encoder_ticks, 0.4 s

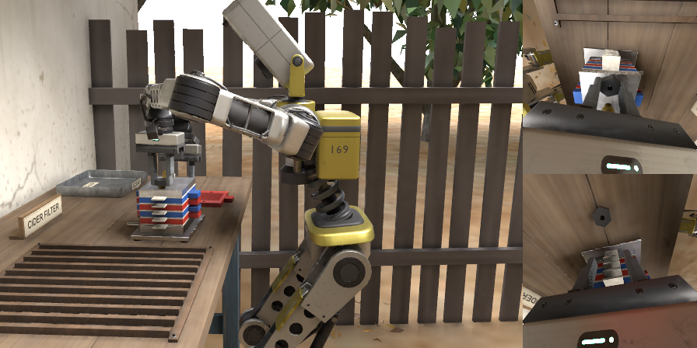R joints 95 34 -91 119 94 -78 1, 360 -48 89, 2 20 -98, -99 13 0, 48. L joints 116 39 -103 113 110 -85 -35, 383 127 149, 0 0 -100, 96 -28 0, 30. Torso joints 339. Base. Camera 164 1500 461, -2 -98 -21, -100 2 0
3130,2440,1010,3398,3122,1162,2064,48,3363,2489,874,3335,3295,1076,1647,30,339,0,0,2048

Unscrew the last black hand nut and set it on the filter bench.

3130,2441,1011,3399,3122,1162,2064,48,3421,2477,807,3338,3326,1122,2208,0,339,0,0,2048
